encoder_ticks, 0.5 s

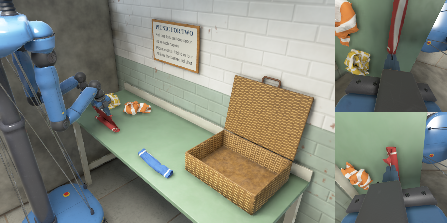R joints -22 -7 122 -6 -102 110, 412 -106 963, 26 0 -97, -97 0 -26, 2. L joints -23 -6 122 -6 -102 -68, 411 98 963, 26 0 -97, -97 0 -26, 2. Torso joints 775. Base. Camera -270 -1525 1772, 57 67 -47, 75 -66 -3
1800,1970,3441,1985,892,3301,2,1782,1976,3436,1978,886,1270,2,775,0,0,2048

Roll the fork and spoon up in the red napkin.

1763,1893,3459,1981,931,3341,3,1748,1898,3457,1979,928,1311,3,775,0,0,2048
